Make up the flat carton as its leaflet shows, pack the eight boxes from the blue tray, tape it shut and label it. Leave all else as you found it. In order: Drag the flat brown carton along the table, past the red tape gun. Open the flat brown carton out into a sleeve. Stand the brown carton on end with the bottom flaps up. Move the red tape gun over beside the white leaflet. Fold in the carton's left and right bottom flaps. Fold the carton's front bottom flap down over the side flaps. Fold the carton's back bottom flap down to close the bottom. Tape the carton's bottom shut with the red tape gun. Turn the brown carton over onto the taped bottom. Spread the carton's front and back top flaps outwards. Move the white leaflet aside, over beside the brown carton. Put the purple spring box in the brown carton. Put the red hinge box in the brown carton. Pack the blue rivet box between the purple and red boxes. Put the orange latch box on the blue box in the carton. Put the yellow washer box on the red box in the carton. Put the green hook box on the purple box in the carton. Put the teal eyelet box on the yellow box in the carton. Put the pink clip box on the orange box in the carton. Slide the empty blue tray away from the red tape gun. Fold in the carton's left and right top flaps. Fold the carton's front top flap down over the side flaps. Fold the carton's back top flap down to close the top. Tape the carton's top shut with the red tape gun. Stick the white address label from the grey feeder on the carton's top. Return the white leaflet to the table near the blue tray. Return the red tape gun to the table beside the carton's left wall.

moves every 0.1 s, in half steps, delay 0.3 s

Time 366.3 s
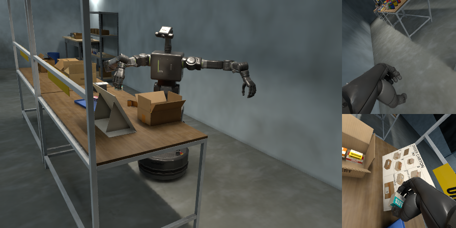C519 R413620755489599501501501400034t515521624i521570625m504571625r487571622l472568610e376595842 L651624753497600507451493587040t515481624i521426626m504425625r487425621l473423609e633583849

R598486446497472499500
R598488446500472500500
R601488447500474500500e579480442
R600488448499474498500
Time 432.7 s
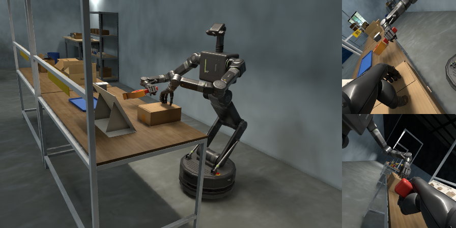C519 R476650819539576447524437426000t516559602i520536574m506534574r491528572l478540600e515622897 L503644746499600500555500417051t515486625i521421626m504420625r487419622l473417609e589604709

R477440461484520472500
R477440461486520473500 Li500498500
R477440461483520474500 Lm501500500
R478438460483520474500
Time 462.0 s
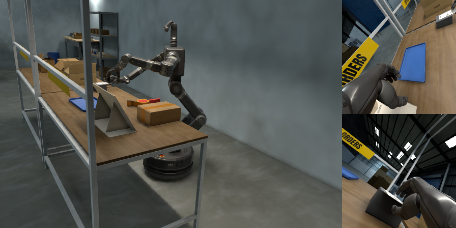C519 R348655938428550452458414472030t515525624i521569625m504570625r488570622l472572609e452611993 L395614772492600501596508472052t515487625i521420625m504419625r487419622l473417610e497581751

Rt500505500i500495500m500495500r500495500l500495500
Rr500495500l501495500
Rt499505500i500495500m500495500r500495500l501495500
Rt499504500i500495500m500495500r500495500l500495500
Rt500504500i500495500m500495500r500495500l500495500
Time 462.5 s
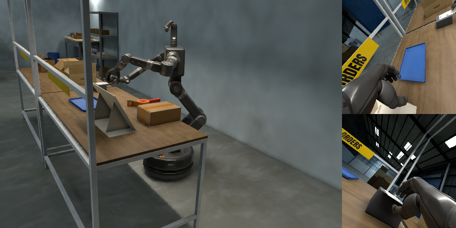C519 R348654938428550453458414472025t516527624i521567625m504567625r488568622l472569609e452611993 L395614772492600501596508472052t515487625i521420625m504419625r487419622l473417610e497581751

Rt500505500i500495500m500495500r500495500l500495500
Rt500505500i500495500m500495500r500495500l500495500
Rt500505500i500495500m500495500r500495500l500495500
Rt500505500i500495500m500495500r500495500l500495500
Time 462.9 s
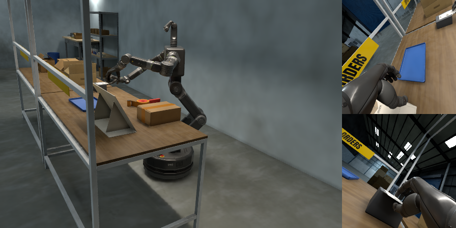C519 R348654938428550453458414472014t515532624i521561625m504561625r488561622l472563609e452611993 L395614772492600501596508472052t515487625i521420625m504419625r487419622l473417610e497581751

Rt500505500i500495500m500495500r500495500l500495500
Rt500506500i500497500m500499500r500496500
Rt500505498i500497499m500499499r500495500l500496500
Rt501510496i499495498m500497498
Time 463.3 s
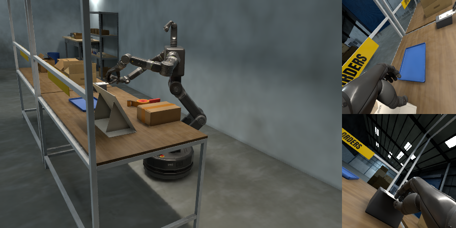C519 R348654938428550453458414472003t515537625i521555626m504555625r487555622l472556609e452611993 L395614772492600501596508472052t515487625i521420625m504419625r487419622l473417610e497581751

Rt502515493i499492496m501495497r501497499
Rr501496498
Rt501515495i500492497l501499500
Rm500495498
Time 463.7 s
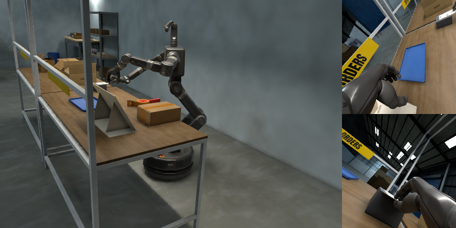C519 R348654938428550453458413472001t515538625i521554626m504555625r487551623l472552609e452611993 L395614772492600501596508472052t515487625i521420625m504419625r487419622l473417610e497581751

Rt501513496
Rm500496499
hold
hold
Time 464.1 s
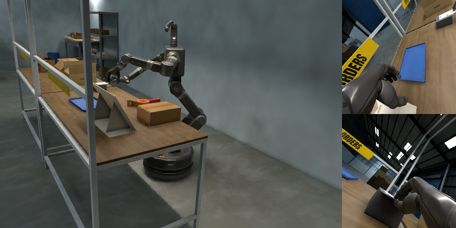C519 R348654938427550453459413472000t515540624i521553625m504554625r487551622l473550609e452611993 L395614772492600501596508472052t515487625i521420625m504419625r487419622l473417610e497581751

R515496509
R529490518
R542480527
R546466531
R540448527
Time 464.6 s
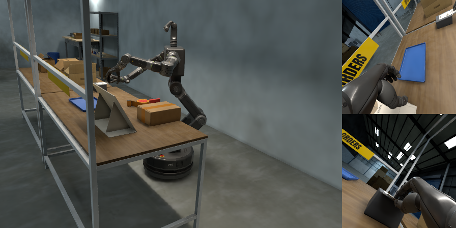C519 R349653938427550452459413473000t515541624i522553626m504554626r487551622l473550609e452610994 L395614772492600501596508472052t515487625i521420625m504419625r487419622l473417610e497581751

R533434522
R523418517
R515410511
R504400502e516452529
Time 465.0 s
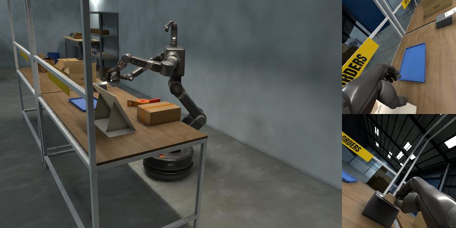C519 R357646944428550453458414473000t515542624i522553625m504553625r488548621l473550609e460606999 L396614772492600501596508472052t515487625i521420625m504419625r487419622l473417610e497580751

R496400496
R494432496
R498472498
hold
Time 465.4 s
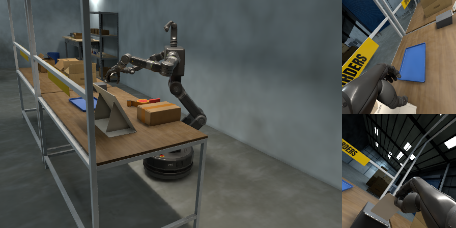C519 R359628946428550453458414472000t515542624i522553625m504553625r488548621l473550609e466598999 L395614772492600501596508472052t515487625i521420625m504419625r487419622l473417610e497581751

hold
hold
hold
B498502502
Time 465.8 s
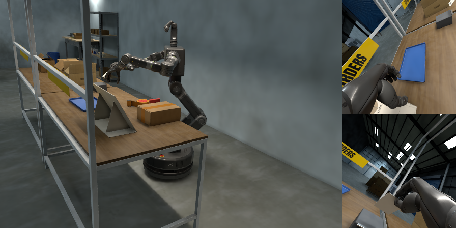C519 R359622945428550453458414472000t515542624i522553625m504553625r488548621l473550609e466594999 L395614772492600501596508472052t515487625i521420625m504419625r487419622l473417610e497581751

Rt502510496i499492497m500495498 B494507510
B487514521
B480521533
B473528542
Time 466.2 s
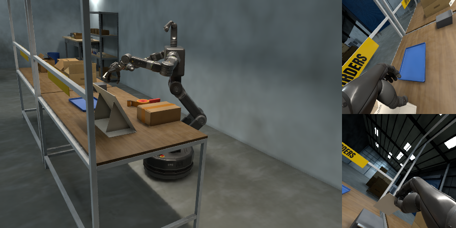C519 R359622944428550452458414472000t515542624i522553625m504553625r488548621l473550609e466594999 L396614771492600501596508472052t515487625i521420625m504419625r487419622l473417610e498581751

B467534552
B462539560
B458542567
B455545570
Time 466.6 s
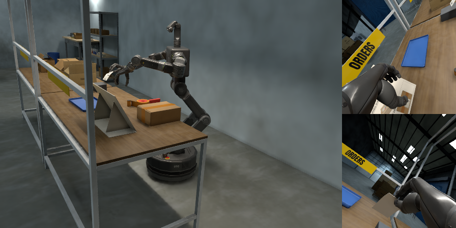C519 R364622919433550445461413468000t515541624i521552625m504552625r488548621l473550609e464594999 L419614751492600500598507482052t515487625i521420625m504419625r487419622l473417610e519580742

B452547573
B451548576
B450548577
R503496504 B452547575
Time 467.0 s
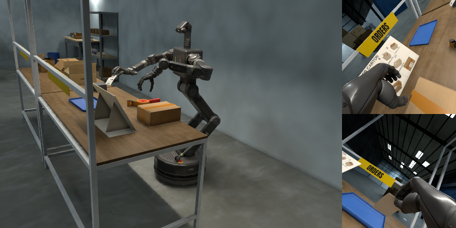C519 R381622871446550433469414461000t515541624i521552625m504552625r488548621l473550609e463594972 L469614718492600498600508502052t515487625i521420625m504419625r487419622l473417610e566580730

B455545570
B457542567
B462537559
B467533552
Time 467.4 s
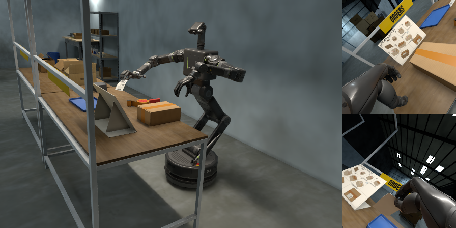C519 R412622824462550422478414455000t515541624i521552625m504552625r488548621l473550609e468594941 L532614694493600497597508525052t515487625i521420625m504419625r487419622l473417610e623580728

B474528543
B480522533
B487515522
B493507510
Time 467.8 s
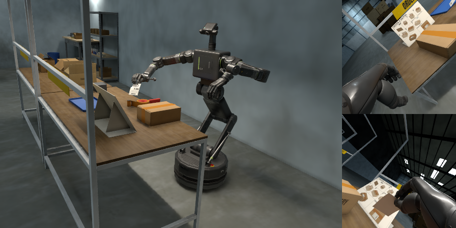C519 R441621794476550417486413452000t515541624i521552625m504552625r488548621l473550609e477594917 L581614687493600496591508541052t515487625i521420625m504419625r487419622l473417610e668581736

hold
hold
hold
hold
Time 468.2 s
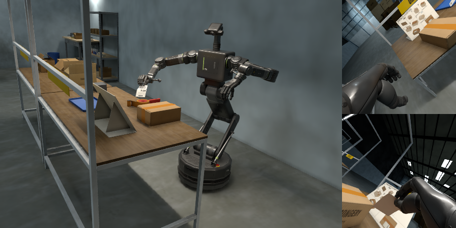C519 R452621785481550416489413451000t515541624i521552625m504552625r488548621l473550609e482594908 L598614686493600495588508546052t515487625i521420625m504419625r487419622l473417610e685581741

hold
hold
hold
hold
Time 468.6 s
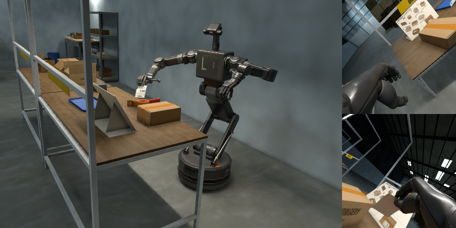C519 R451622785481550416489414451000t515541624i521552625m504552625r488548621l473550609e482594908 L597614686494600495589508546052t515487625i521420625m504419625r487419622l473417610e685581741

R515496481500508500500
R533492459500516500500
R546490447500518500500
R549488444499520501500
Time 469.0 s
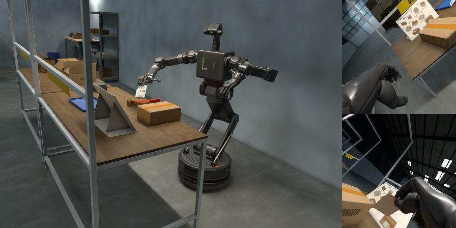C519 R451622785480550416489414451000t515541624i521552625m504552625r488548621l473550609e482594908 L597614686494600495589508546052t515487625i521420625m504419625r487419622l473417610e685581741

R554488437499524501500
R557490432500528500500e500532426
R563488421503530500500
R570488414503534500500
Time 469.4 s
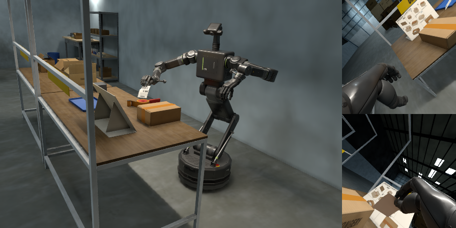C519 R460620774470549418482413454000t515541624i521552625m504552625r488548621l473550609e484603903 L597614686494600495589508546052t515487625i521420625m504419625r487419622l473417610e685581741

R576486408501534501500
R576486408500536500500
R573484408500536500500
R575484407500536500500
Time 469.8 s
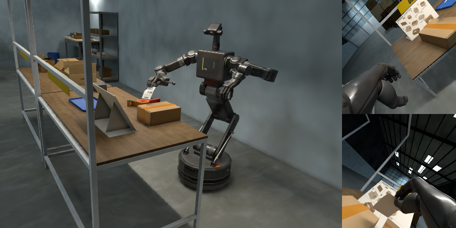C519 R472618758453550427473413458000t515541624i521552625m504552625r488548621l473550609e484610884 L597614686494600495589508546052t515487625i521420625m504419625r487419622l473417610e685581741

R573484408500534500500
R572486413499534501500e595498358
R558518430500526500500
R540552455500518500500
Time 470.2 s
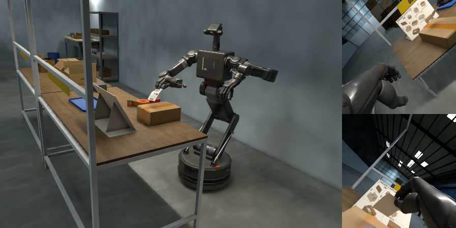C519 R486615739437550441463414466000t515541624i521552625m504552625r488548621l473550609e495617855 L597614685494600495589508546052t515487625i521420625m504419625r487419622l473417610e685581741

R518552481500508500500
R506524497
hold
R500498503500500500500
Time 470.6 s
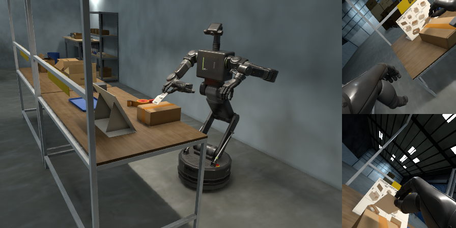C519 R497621727428551452458414472000t515541624i521552625m504552625r488548621l473550609e513618833 L597614685494600495589508546052t515487625i521420625m504419625r487419622l473417610e685581741

hold
hold
R484508521500504500500
R469518534500510500500
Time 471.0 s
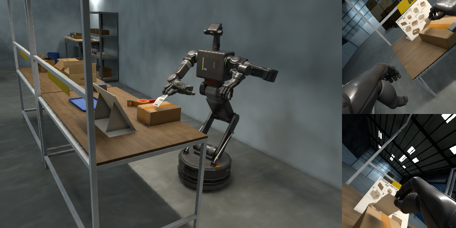C519 R497623726428550452458413472000t515541624i521552625m504552625r488548621l473550609e515619832 L597614686494600495589508546052t515487625i521420625m504419625r487419622l473417610e685581741

R472528531
R491528517
R507530510500500497500t503510497i499492497m500495497e506508503
R515526511502500496500e506508503
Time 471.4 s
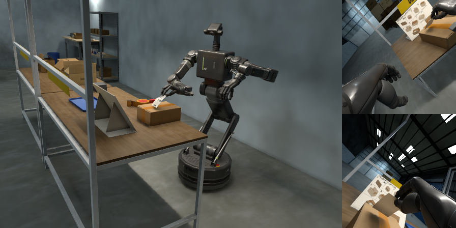C519 R493625730426550455457413474000t515541624i521552625m504552625r488548621l473550609e514621834 L597614685494600495589508546052t515487625i521420625m504419625r487419622l473417610e685581741

R516526512503500494500e507510502
R515528513503500494500
R512528513503500494500
R511528512503500494500
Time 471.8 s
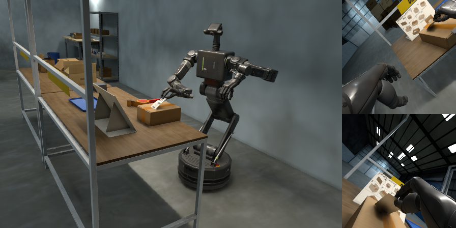C519 R494631732427552456456414473000t515541624i521552625m504552625r488548621l473550609e514623835 L597614685494600495589508546052t515487625i521420625m504419625r487419622l473417610e685581741

R511530509503500494500
R510530507503500494500
R505520506
hold
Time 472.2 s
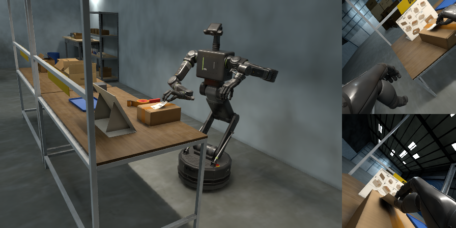C519 R497638734429556457452417471000t516541624i521552625m504552625r488548621l473550609e516625837 L597614685494600495589508546052t515487625i521420625m504419625r487419622l473417610e685581741

hold
Rt502511496m501497498
hold
hold
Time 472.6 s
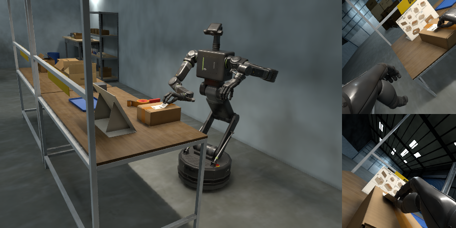C519 R498641735430557458451418470000t516541624i521552625m504552625r488548621l473550609e517627838 L597614685494600495589508546052t515487625i521420625m504419625r487419622l473417610e685581741

hold
R497498503
hold
hold
R497496503t501505498i499496498m500499499
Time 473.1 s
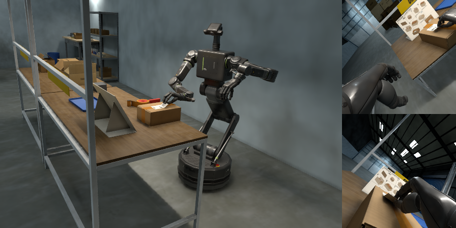C519 R498641735430557458451418470000t516541624i521552625m504552624r488548621l473550609e517627838 L597614685494600495589508546052t515487625i521420625m504419625r487419622l473417610e685581741

R497494503t499500500i500499500m500499500r500499500
R497492503t500499500i500501500m500501500r500501500l500501500
R498492504t500498500i500502500m500502500r500502500l500502500
R500490503t500498500i500503500m500503500r500503500l500503500
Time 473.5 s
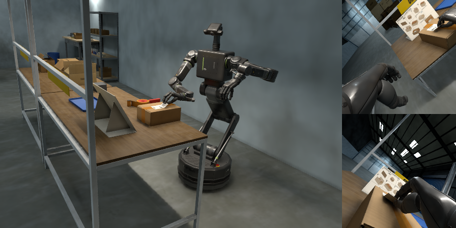C519 R498641735430557458451418470000t516541624i521552625m504552624r488548621l473550609e517627838 L597614685494600495589508546052t515487625i521420625m504419625r487419622l473417610e685581741

Rt499497500i500503500m500504500r500504500l500504500
R505492506t499491500i500509500m500509501r500511500l500510500
R509494510t498483500i500514500m500514501r500516501l500518500
R519494515t498483499r500512500
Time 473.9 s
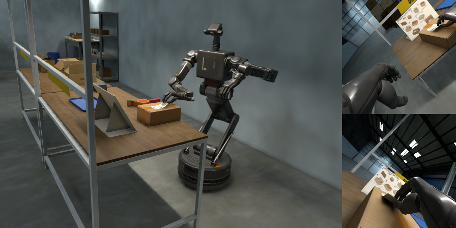C519 R497640735430558458451418470001t517538624i521555625m504554624r488550621l473552609e517627838 L597614685494600495589508546052t515487625i521420625m504419625r487419622l473417610e685581741

R526494520t498486498r500510500l500510500e501504504
R532492523t499491498e501504504
R530488524501500499500t499495499
R521476516509498489500t499498500
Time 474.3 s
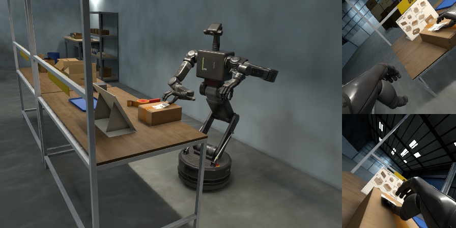C519 R500639736430557458451418470030t515523624i521568625m504568625r488565621l473570609e517627838 L597614685494600495589508546052t515487625i521420625m504419625r487419622l473417610e685581741

R511460509516494479500t499501501
R504448504521492473500t500503501
R504452504521490473500t500504501
R503468503514494482500t500504501
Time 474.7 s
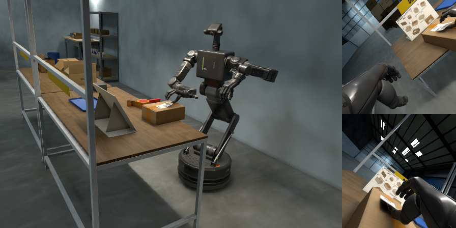C519 R505637740433562460447422467037t514517623i521569625m504569625r488569621l473571609e516628840 L597614685494600495589508546052t515487625i521420625m504419625r487419622l473417610e685581741

R500486503t500504501
Rt500504500
Rt501503500
Rt501503500
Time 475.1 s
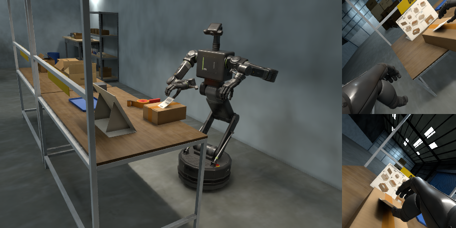C519 R506630740445576465439435456033t514521624i521569625m504569625r488570621l473571609e513625839 L597614686494600495589508546052t515487625i521420625m504419625r487419622l473417610e685581741

hold
hold
hold
Rt500504500i500497500m500496500r500498500l500497500
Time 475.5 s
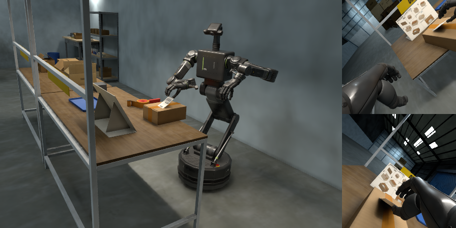C519 R506630740445576465439435456029t515525625i521569625m504569625r488570621l473571609e513625839 L597614685494600495589508546052t515487625i521420625m504419625r487419622l473417610e685581741

Rt500506500i500495500m500495500r500496500l500495500
Ri500495500m500495500
Rt500505500i500495500m500495500r500496500l500495500
Rt500505500i500495500m500495500r500496500l500495500
Rt500505500i500495500m500495500r500496500l500495500
